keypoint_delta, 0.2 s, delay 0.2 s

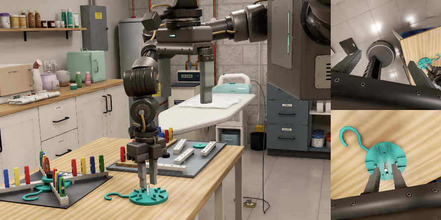R -62 419 1203, 0 100 0, 72 0 69, 28. L 32 114 812, 0 100 0, -58 0 81, 110. Base. Camera 469, -1 17 98, 100 3 0

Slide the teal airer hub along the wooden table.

R500515499499500500499500500 L500500500
